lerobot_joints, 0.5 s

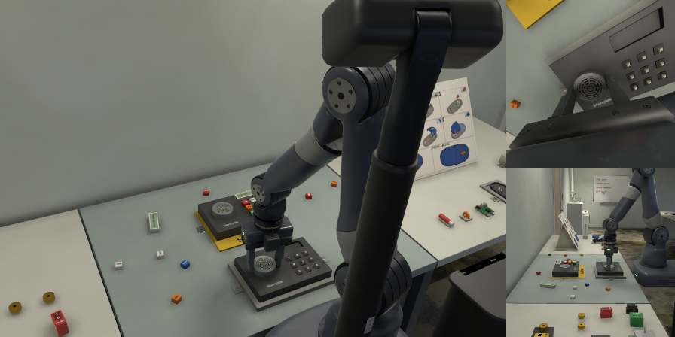R joints -16 21 123 1 36 26, 324 76 52, -1 1 -100, -20 -98 -1, 57. Torso joints 499. Base. Camera -398 534 869, 73 -42 -54, -47 -88 5
{"j1.pos": -15.6, "j2.pos": 21.0, "j3.pos": 122.9, "j4.pos": 0.9, "j5.pos": 36.5, "j6.pos": 26.2, "grip.pos": 52, "t1.pos": 499.2, "forward.pos": 0.0, "left.pos": 0.0, "turn_left.pos": 0.0}

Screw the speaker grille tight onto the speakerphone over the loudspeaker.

{"j1.pos": -15.8, "j2.pos": 21.2, "j3.pos": 122.7, "j4.pos": 0.2, "j5.pos": 36.5, "j6.pos": 88.7, "grip.pos": 48, "t1.pos": 499.2, "forward.pos": 0.0, "left.pos": 0.0, "turn_left.pos": 0.0}
